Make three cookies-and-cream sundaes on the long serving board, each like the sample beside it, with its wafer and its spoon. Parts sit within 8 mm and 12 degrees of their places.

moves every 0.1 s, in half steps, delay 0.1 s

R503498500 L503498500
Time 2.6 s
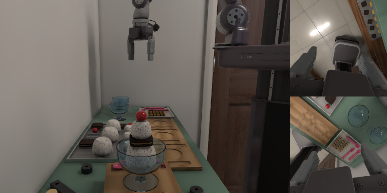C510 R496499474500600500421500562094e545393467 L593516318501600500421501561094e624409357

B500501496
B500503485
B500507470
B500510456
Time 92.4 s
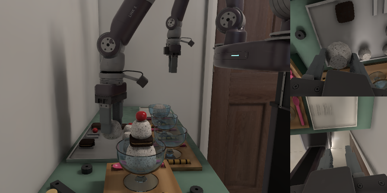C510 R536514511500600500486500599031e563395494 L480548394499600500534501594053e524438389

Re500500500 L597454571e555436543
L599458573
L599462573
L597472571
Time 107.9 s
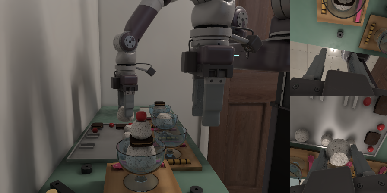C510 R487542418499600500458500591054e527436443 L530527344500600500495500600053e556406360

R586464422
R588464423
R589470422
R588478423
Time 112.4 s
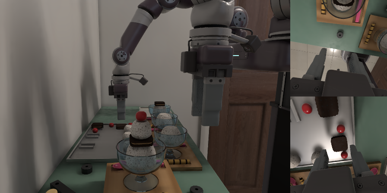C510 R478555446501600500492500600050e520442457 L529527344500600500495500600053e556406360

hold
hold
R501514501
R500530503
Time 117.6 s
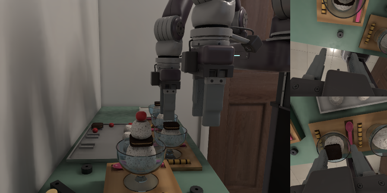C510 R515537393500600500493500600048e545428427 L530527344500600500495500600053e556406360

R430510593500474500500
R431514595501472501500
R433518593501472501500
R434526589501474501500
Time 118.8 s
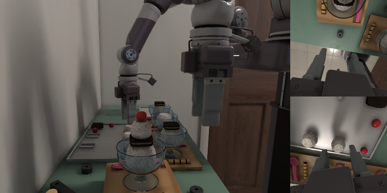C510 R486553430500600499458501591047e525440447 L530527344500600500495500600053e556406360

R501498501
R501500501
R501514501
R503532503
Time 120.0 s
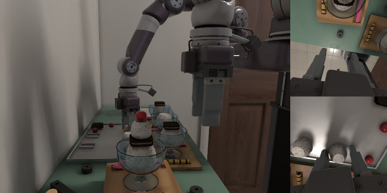C510 R486563430500600500458500591047e523449446 L530527344500600500495500600053e556406360

R501498501500500500500
hold
R501498501500500500496
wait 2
R506476497
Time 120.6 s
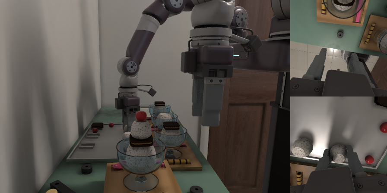C510 R486563430500600500458500591036e523449446 L530527344500600500495500600053e556406360

R514454485
R535438459
R556434434
R569432417
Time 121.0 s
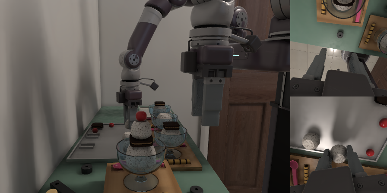C510 R489555426499600500459500591036e526442444 L529527344500600500495500600053e556406360

R573434410
R574438408
R573438407
R573444407
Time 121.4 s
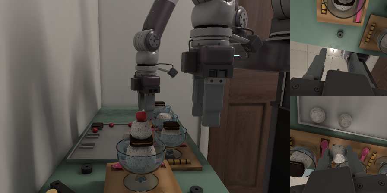C510 R503542408499600500459499591036e537430434 L530527344500600500495500600053e556406360

R570454410
R557482433
R538504456
R518512481
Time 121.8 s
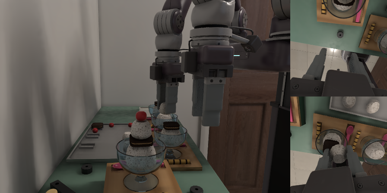C510 R517534390499600500458500591036e548425426 L530527344500600500495500600053e556406360

hold
hold
hold
R503508500
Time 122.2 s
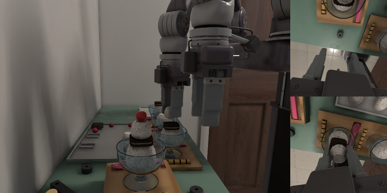C510 R519535387500600500458500591036e548427424 L529527344500600500495500600053e556406360

R504520498
R503520500
R501510501
R501504501
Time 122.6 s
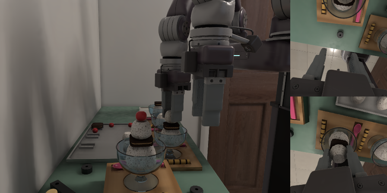C510 R519539387500600500458500591036e548429423 L530527344500600500495500600053e556406360

R503502503500500500512
hold
hold
R501500501
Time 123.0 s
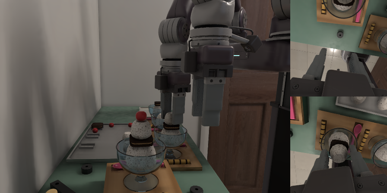C510 R519539387500600500458500591048e548430423 L530527344500600500495500600053e556406360

hold
hold
hold
R501476501
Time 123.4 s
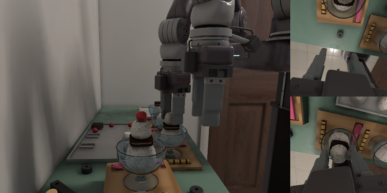C510 R519540387500600500458500591048e548430423 L530527344500600500495500600053e556406360

R499454504
R485448516499502501500
R467462535500504500500
R441484557500508500500
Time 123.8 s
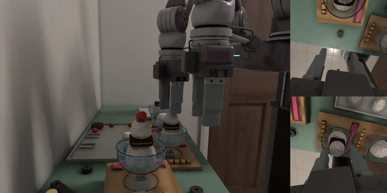C510 R517532389500600499459500591048e548425425 L530527344500600500495500600053e556406360

R419506572500512503500
R410522583500516503500
R410526583500518503500
R410526583499518504500
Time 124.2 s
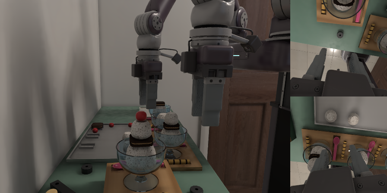C510 R500533404499600499468501595048e540425433 L529527344500600500495500600053e556406360

R408526584500520506500
R408526584500520506500
R410528583500520506500
R407530583499520504500
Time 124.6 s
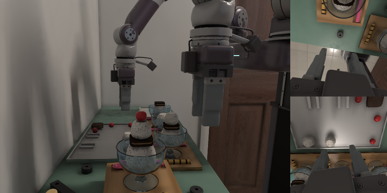C510 R481539421497600499481500598048e529432443 L530527344500600500495500600053e556406360

R408530581500518503500
R412536580502516504500
R423542571500512506500
R447544552500508506500
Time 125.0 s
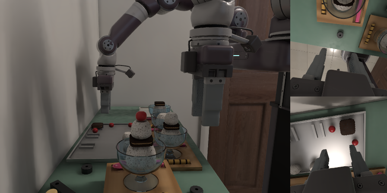C510 R463546437496600499493500600048e519445453 L529527344500600500495500600053e556406360

R470538529
R486522512500502503500
R497508503
R501500501
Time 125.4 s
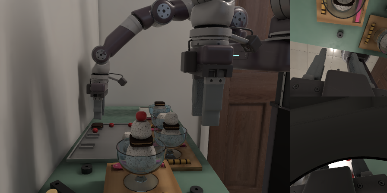C510 R457553443494600499496500600048e515456457 L530527344500600500495500600053e556406360

hold
R501500501
R494514500500500506500
R489528500500500511500
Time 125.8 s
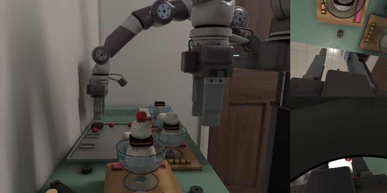C510 R457553442493600499496500600048e515456457 L530527344500600500495500600053e556406360

R492534500500500511500
R499534501
R501524501
R501512501
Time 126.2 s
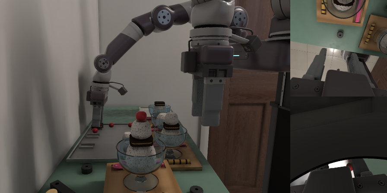C510 R455560442488599500496500600048e516461457 L530527344500600500495500600053e556406360

hold
hold
R503498503500500500492
hold
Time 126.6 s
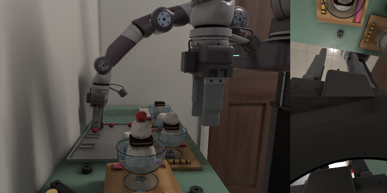C510 R455561442488599500496500600048e516463456 L530527344500600500495500600053e556406360

R501498501
hold
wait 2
R508478500
R521458495
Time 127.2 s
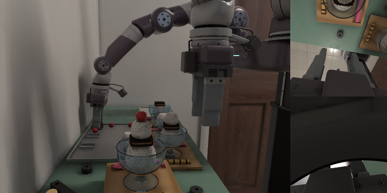C510 R455561442488599500496500600042e516463456 L530527344500600500495500600053e556406360

R550446484
R585446476
R606448471
R615450467
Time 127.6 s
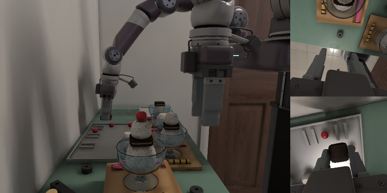C510 R467551438487599500497500600042e519447454 L530527344500600500495500600053e556406360

R619454466
R619458466
R618458467
R618460467
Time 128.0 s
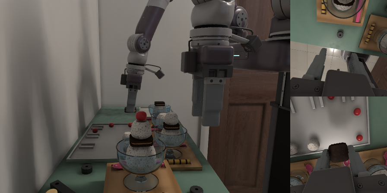C510 R491542431487599500497500600042e531429448 L530527344500600500495500600053e556406360

R618466467
R609478470
R583498479
R553514487
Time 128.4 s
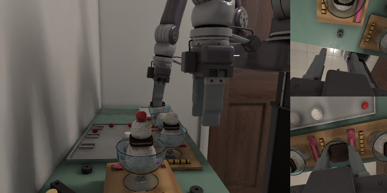C510 R513536424487599500496499600042e544418444 L530527344500600500495500600053e556407360

R525514493
R511506500499500499500
R504500501
hold
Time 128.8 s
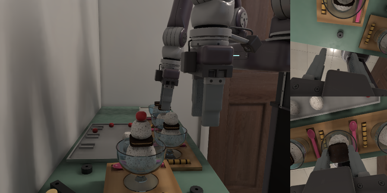C510 R517539423488599500497500600042e547419441 L529527344500600500495500600053e556407360

R501500501
R501512501
R501524501500498500500
R501522501
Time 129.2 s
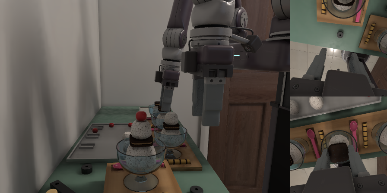C510 R517541423488599500496500600042e547420441 L530527344500600500495500600053e556407360

R501510501500500500511
hold
hold
hold
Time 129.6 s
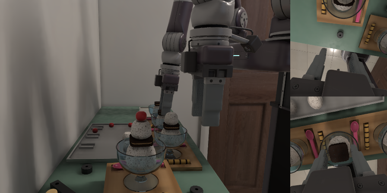C510 R517543423488599500496500600053e546423440 L530527344500600500495500600053e556406360

hold
hold
R500478503
R494460500
R463466487500494497500
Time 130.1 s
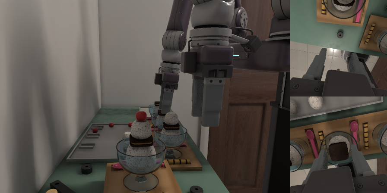C510 R517542423488599500496500600053e546421441 L529527344500600500495500600053e556407360

R433486476500490494500
R427502473501488493500
R438508478501490493500
R447512481500490494500
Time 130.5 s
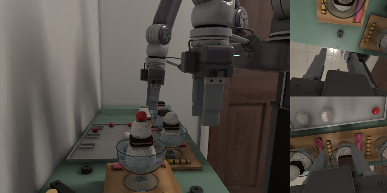C510 R505538418492600500489500599053e541422440 L529527344500600500495500600053e556407360

R447518481500488494497
R437538477501486493500
R433556476501486493500
R451562485500490494500
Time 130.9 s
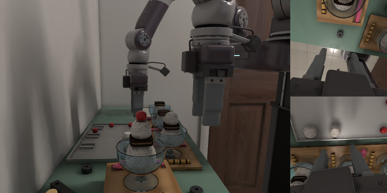C510 R492544413498600500480500598050e533432438 L530527344499600500495500600053e556406360

R477552495
R496528499
hold
hold
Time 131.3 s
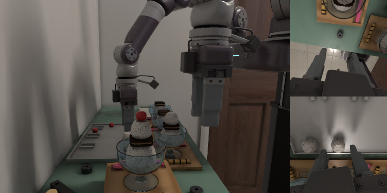C510 R487553411500600500477500597050e527445437 L529527344500600500495500600053e556406360

R501500501
R500502503
R500512503
R502520504
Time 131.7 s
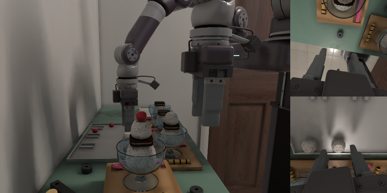C510 R487553411500600500477500597050e528446437 L530527344500600500495500600053e556406360

R502526504
R502526504
R501528501
R501526501
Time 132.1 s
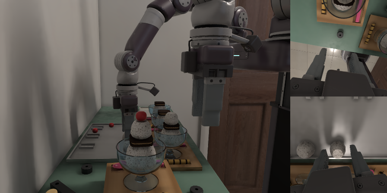C510 R487559412500600500477500597050e527450437 L530527344500600500495500600053e556406360

R501518501
R501508501
R501502501
hold
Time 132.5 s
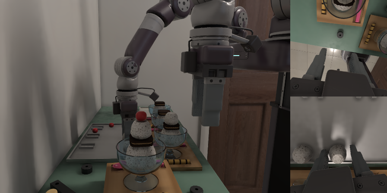C510 R487563412500600500477500597050e526454436 L530527344500600500495500600053e556406360

hold
R501498501500500500484
hold
hold
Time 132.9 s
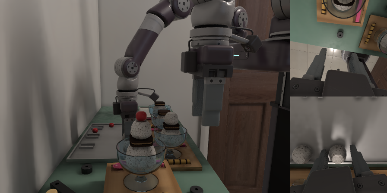C510 R487563412500600500477500597050e526454436 L530527344500600500495500600053e556406360

hold
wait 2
R503474503
R507446504
R524416509
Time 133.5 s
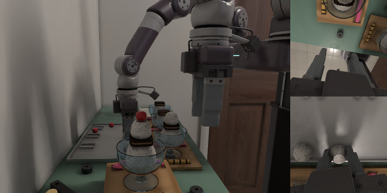C510 R487560412500600500477500597036e527453436 L529527344500600500495500600053e556406360

R547404517
R565410525
R569430529
R560452526
